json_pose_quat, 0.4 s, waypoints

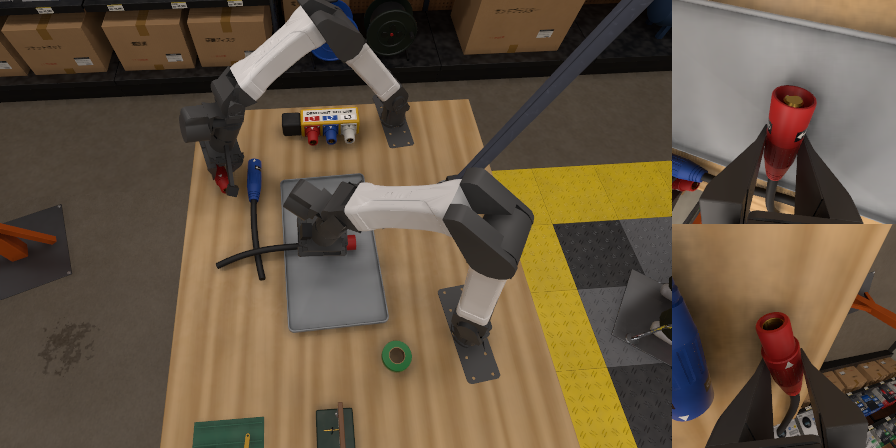R 536 -183 871, 35 -23 -91, 92 25 30, 34. L 295 58 873, 19 -24 -95, 13 97 -22, 34. Camera 378 457 1700, -10 -47 -87, -98 19 1
{"right": {"position": [0.536, -0.183, 0.871], "rotation": [0.215, 0.611, 0.761, 0.022], "gripper": 0.034}, "left": {"position": [0.295, 0.058, 0.873], "rotation": [0.103, 0.055, 0.986, -0.118], "gripper": 0.034}}

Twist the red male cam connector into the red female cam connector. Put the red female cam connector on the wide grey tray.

{"right": {"position": [0.530, -0.184, 0.876], "rotation": [0.208, 0.608, 0.766, 0.012], "gripper": 0.024}, "left": {"position": [0.294, 0.062, 0.880], "rotation": [0.097, 0.055, 0.988, -0.107], "gripper": 0.024}}
